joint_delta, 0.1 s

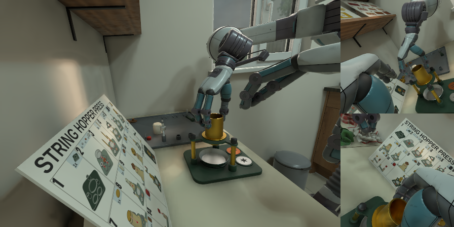R joints 104 46 -98 126 49 -61 59, 595 -29 167, 1 0 -100, 85 52 1, 58, tips 21 18 153, 33 96 155, 9 96 154. L joints -20 110 15 133 44 2 40, 536 192 234, 26 -36 -90, -51 73 -45, 119, tips 21 14 152, 30 -130 154, 6 -130 154. Torso joints 517. Base. Camera 742 435 344, -1 -95 -30, -100 4 -7

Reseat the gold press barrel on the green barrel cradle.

R500500500500500500500490t500505500i500493500m500493500 Lt500500500i500500500m500500500 B500500500
